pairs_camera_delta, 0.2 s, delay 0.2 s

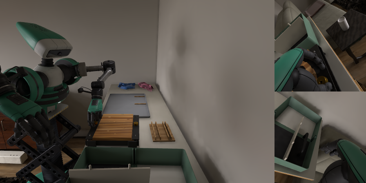R -298 130 480, -1 95 30, 98 7 -18, 96, tips 15 -12 123, 21 106 124, 4 106 125, -13 107 122, -28 104 102. L -250 180 946, 0 95 31, 1 -31 95, 32, tips 21 -21 125, 24 -69 125, 6 -68 125, -10 -40 66, -21 -38 59. Base. Camera 566, 0 -95 -30

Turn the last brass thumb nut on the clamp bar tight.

R: position x=+0 y=-1 z=+1 rotation rx=-0.1 ry=+0.0 rz=+0.0 thumb thumb_x=+0 thumb_y=+0 thumb_z=+0 index index_x=+0 index_y=+0 index_z=+0 ring ring_x=+0 ring_y=+0 ring_z=+0 | L: position x=+29 y=-10 z=+25 rotation rx=-0.3 ry=+0.1 rz=-0.3 grip=-5 thumb thumb_x=-8 thumb_y=-4 thumb_z=-1 index index_x=+0 index_y=+0 index_z=+0 middle middle_x=+0 middle_y=+0 middle_z=+0 little little_x=+0 little_y=+0 little_z=+0 | base forward=+0 left=+0 turn_left=+0.0
